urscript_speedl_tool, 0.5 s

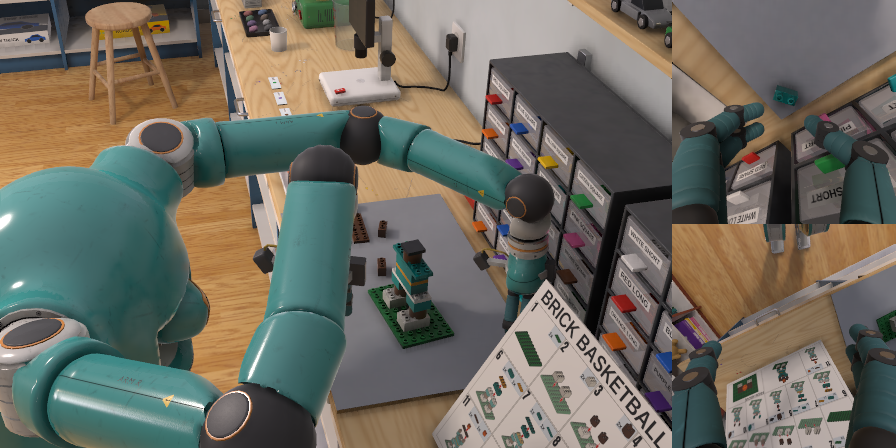R -16 677 729, 0 100 1, 18 -1 98, 126, tips 0 -75 146, 12 74 147, -12 74 147. L 297 872 972, 9 99 -9, 47 4 88, 41, tips 0 30 145, 12 -28 146, -12 -28 146. Base. Camera 955, 0 57 82, 100 1 0

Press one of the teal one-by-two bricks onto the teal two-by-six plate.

speedl(in_tool([0.000, 0.000, 0.000, 0.00, 0.00, 0.00]), a=5) # right
rq_move(0) # right
set_thumb([0.000, 0.000, 0.000]) # right
set_index([0.000, 0.000, 0.000]) # right
set_middle([0.000, 0.000, 0.000]) # right
speedl(in_tool([-0.001, 0.002, 0.013, 0.00, 0.01, -0.01]), a=5) # left
rq_move(172) # left
set_thumb([0.000, 0.000, 0.000]) # left
set_index([0.000, 0.000, 0.000]) # left
set_middle([0.000, 0.000, 0.000]) # left
set_base([0.000, 0.000, 0.000])
